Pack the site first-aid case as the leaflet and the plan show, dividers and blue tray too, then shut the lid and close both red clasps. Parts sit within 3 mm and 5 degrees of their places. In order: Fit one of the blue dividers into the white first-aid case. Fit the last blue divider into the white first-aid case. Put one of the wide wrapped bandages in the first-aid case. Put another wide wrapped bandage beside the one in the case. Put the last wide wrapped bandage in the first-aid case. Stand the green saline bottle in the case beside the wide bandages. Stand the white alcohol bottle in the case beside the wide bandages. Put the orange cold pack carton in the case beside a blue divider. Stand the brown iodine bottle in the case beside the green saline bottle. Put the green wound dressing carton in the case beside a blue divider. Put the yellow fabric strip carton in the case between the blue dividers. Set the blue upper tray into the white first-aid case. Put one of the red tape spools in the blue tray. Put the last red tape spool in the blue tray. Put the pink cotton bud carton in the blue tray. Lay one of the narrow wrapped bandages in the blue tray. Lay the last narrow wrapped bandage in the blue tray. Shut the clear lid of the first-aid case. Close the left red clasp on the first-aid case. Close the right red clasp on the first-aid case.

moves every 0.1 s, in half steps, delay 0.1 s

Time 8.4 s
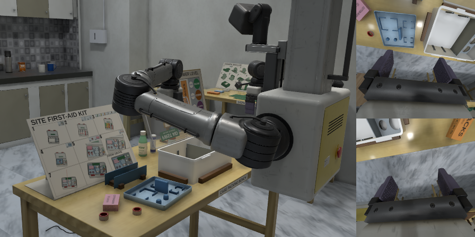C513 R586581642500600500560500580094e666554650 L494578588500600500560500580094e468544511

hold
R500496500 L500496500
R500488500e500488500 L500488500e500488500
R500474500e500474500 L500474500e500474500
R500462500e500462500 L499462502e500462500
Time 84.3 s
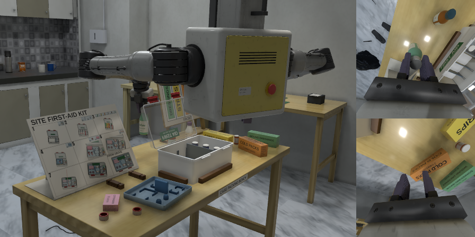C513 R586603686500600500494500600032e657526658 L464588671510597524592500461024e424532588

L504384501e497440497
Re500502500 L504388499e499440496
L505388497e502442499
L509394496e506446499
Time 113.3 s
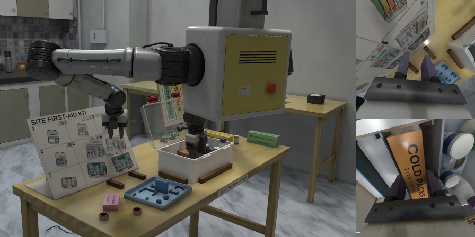C513 R526630635513598517560478577050e571548679 L442603608501594534600500497030e400523531

R501490502523500483500
R504494501515500487500
R502496500508500492500
R501498502
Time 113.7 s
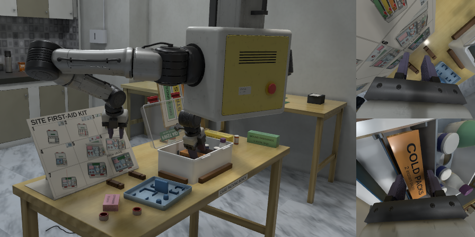C513 R526628635524592532556460573050e561547676 L442603608501594534600500497030e400523531

hold
hold
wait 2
R500494500
R500486502
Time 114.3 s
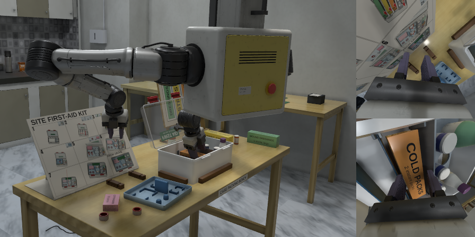C513 R526628635526591533555458572050e560547676 L442603608501594534600500497030e400523531

R502472509500504502500
R505462520496508501500
R511454540491514502500
R517452558485520502500
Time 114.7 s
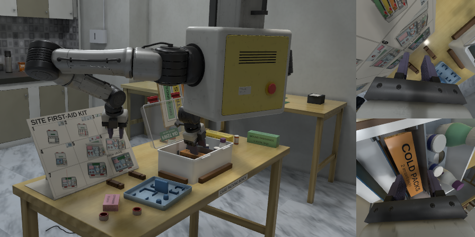C513 R527622637526591531557459571050e563544678 L442603607501594534600500497030e400523531

R521450575483526504500
R521450583480532505500e601448525
R522450586478532505500
R522450588478532505500
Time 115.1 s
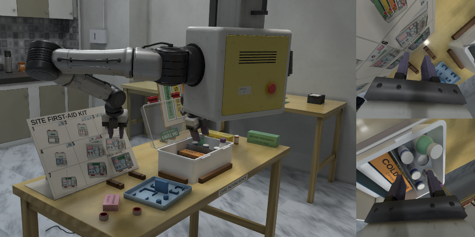C513 R530612651528595515570469564050e581534683 L442603608501594534600500497030e400523531

R522450586478532505500
R520450585478534505500
R520450587478534505500
R516454586480532505496
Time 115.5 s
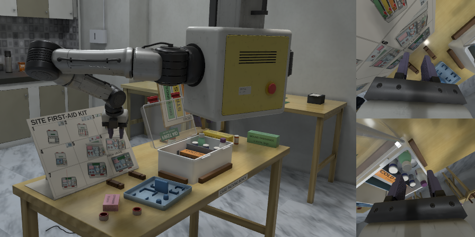C513 R535602669525597493585481549050e599528684 L442603608501594534600500497030e400523531

R507462582480532505500
R491472576478532505500
R473488567478532505500e477504502
R456502561480532505500
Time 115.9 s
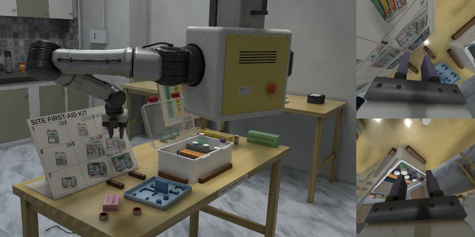C513 R536593686517595473595491530046e605526684 L442603608501594534600500497030e400523531

R443514554481532503500
R437522546481532503500
R436524534480532505500
R437528522480532505500
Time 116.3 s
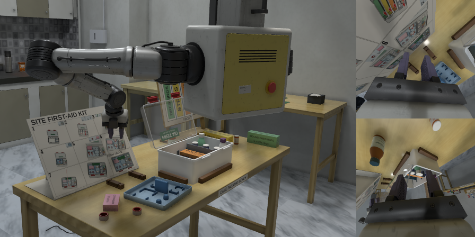C513 R526595698506590456600497508046e594531684 L442603608501594534600500497030e400523532

R439532504480530505500
R440534491480530505500
R440536485480532505500
R442536486480532505500
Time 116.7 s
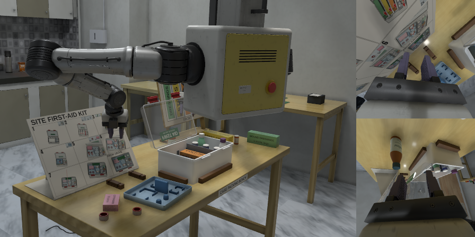C513 R513601700491582443599501486046e582540683 L442603608501594534600500497030e400523532

R448532487481530503500
R455526489483526504500e469528490
R467520492489518503500
R479512495493510502500
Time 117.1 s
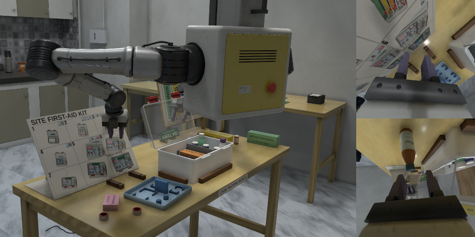C513 R502607697476573436594500465046e575547680 L442603608501594534600500497030e400523531

R490504498498506501500
hold
hold
hold
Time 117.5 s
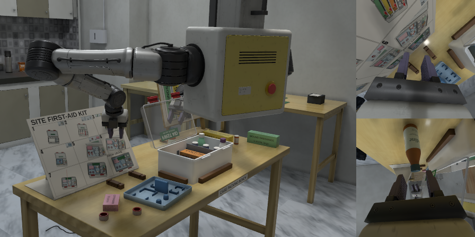C513 R499609697472571435592500460046e573549679 L442603608501594534600500497030e400523531

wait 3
R498506493500500500494
R493514486
R489524479
R488528474
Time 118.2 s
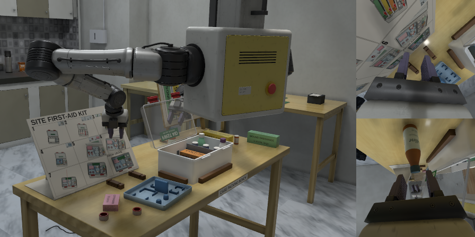C513 R499610695472571435592500461046e573550679 L442603608501594534600500497030e400523531

R488528474
R491524477
R494516484
R496510491
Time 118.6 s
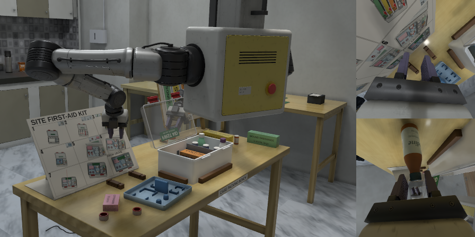C513 R497616690472571435592500461040e572553678 L442603608501594534600500497030e400523531

hold
hold
R501500502500500500460
hold
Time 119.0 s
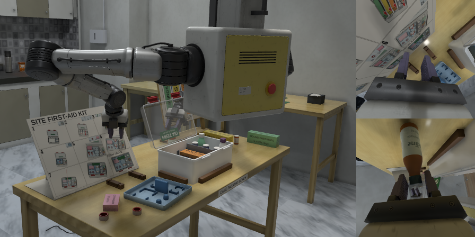C513 R496617689472571435592500461040e572554678 L442603608501594534600500497030e400523531

R500500500
hold
hold
hold
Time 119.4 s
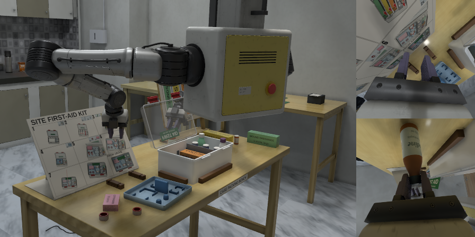C513 R496617689472571435592500461025e572554678 L442603608501594534600500497030e400523531

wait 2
R500496500
R502490500
R508476508
R518464517500500498500
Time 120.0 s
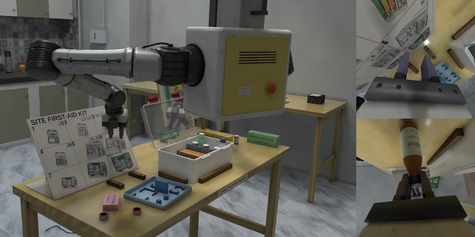C513 R496616689472571435592500461024e573553678 L442603608501594534600500497030e400523531

R534448531501500496500
R548438541501500494500e534456519
R557432543499502494500e543454519
R565432537497504495500e558456516
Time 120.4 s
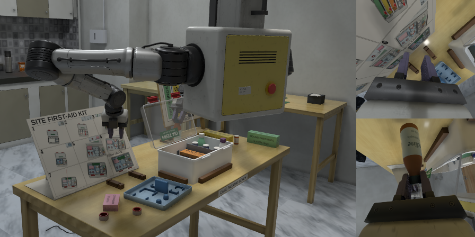C513 R504605696474572436592498460024e579547681 L442603608501594534600500497030e400523531

R570436515492508498500
R574438493487512501500
R579442472480516505500
R580444460475520508500
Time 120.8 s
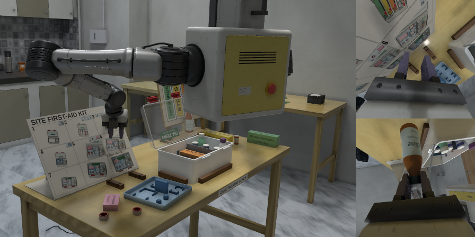C513 R519592698470568434589494454024e594540683 L442603608501594534600500497030e400523531

R580448452473522508500e622486481
R577450445475520508500e618482473
R565460438482514506500
R553472429490510506500
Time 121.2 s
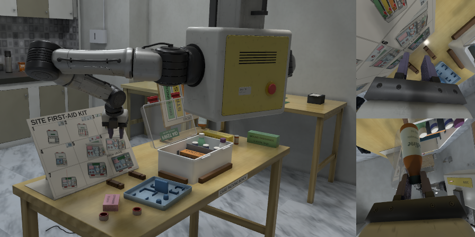C513 R535581687456555429582491443024e620536680 L442603608501594534600500497030e400523531

R536488414501502504500
R525502405508496502500
R516516403513492499500
R509528412515488499500
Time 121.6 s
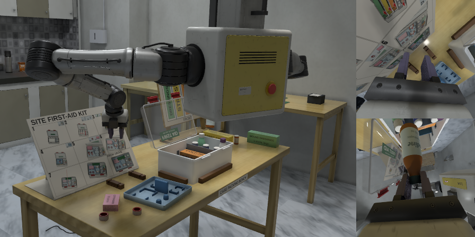C513 R542580670455555430581493442024e636534673 L442603608501594534600500497030e400523531

R505546429517484498500
R502566451517480498500e486510507
R499582471517480496500e470518513
R497586487517480496500e466524514
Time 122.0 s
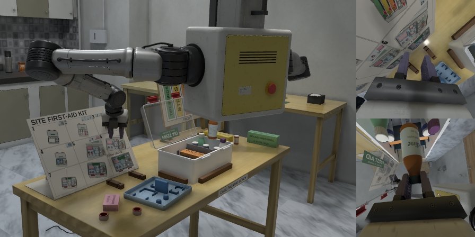C513 R543591656464564432588499452024e637536672 L442603608501594534600500497030e400523531

R499576496513484497500e466524512
R500556500509488498500
R500532502
R500516500502498499500
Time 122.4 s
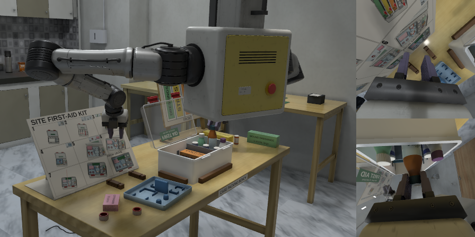C513 R543605655472571435592501461024e631540675 L442603608501594534600500497030e400523531

R500506500
hold
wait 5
R500500500
R500502500
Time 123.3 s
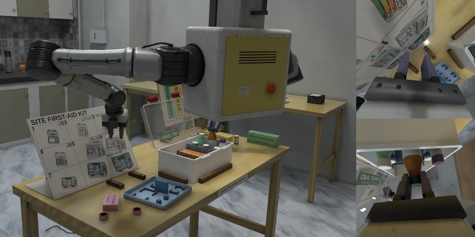C513 R543606655473571435592500462024e630541675 L442603608501594534600500497030e400523531

R500506500
R500508500
R500510500
R500510500
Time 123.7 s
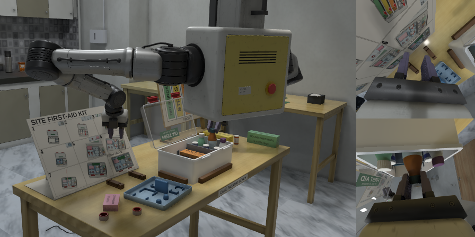C513 R543608655473571435592500462024e629542675 L442603608501594534600500497030e400523531

R500510500
R500510500
R500512500
R500512500
